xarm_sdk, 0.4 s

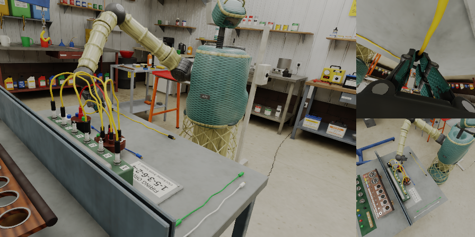R 606 -439 74, -60 -15 -79, 25 -97 0, 13. Base. Camera 1486 367 467, -87 -36 -34, -41 91 11
arm.set_servo_cartesian([606.0, -438.7, 74.2, -179.7, 38.2, 14.8])
arm.set_gripper_position(101)
base.move(0.0, 0.0, 0.0)

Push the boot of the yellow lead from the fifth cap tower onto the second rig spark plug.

arm.set_servo_cartesian([627.7, -373.2, 126.3, -179.6, 21.2, 11.6])
arm.set_gripper_position(1)
